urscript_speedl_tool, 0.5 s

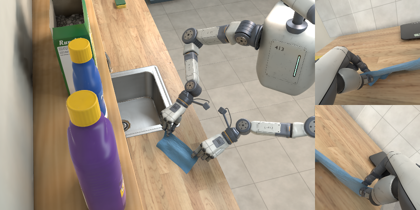R -9 1217 1070, -26 93 -25, -68 -36 -63, 0, tips 14 36 125, 17 49 125, 6 45 63, -10 43 56, -22 42 51. L 105 1220 954, -55 83 9, 67 37 64, 0, tips 16 -52 123, 16 -67 125, 6 -45 64, -10 -43 56, -22 -41 51. Camera 2183, -3 70 72, 100 5 0

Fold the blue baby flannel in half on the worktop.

speedl(in_tool([-0.003, -0.082, 0.031, -0.22, -0.01, -0.01]), a=5) # right
rq_move(255) # right
set_thumb([0.000, 0.000, 0.000]) # right
set_index([0.000, 0.000, 0.000]) # right
set_middle([0.000, 0.000, 0.000]) # right
set_ring([0.000, 0.000, 0.000]) # right
set_little([0.000, 0.000, 0.000]) # right
speedl(in_tool([-0.014, 0.083, 0.027, 0.19, 0.00, 0.10]), a=5) # left
rq_move(255) # left
set_thumb([0.000, 0.002, 0.001]) # left
set_index([0.000, 0.000, 0.000]) # left
set_middle([0.000, 0.000, 0.000]) # left
set_ring([0.000, 0.000, 0.000]) # left
set_little([0.000, 0.000, 0.000]) # left
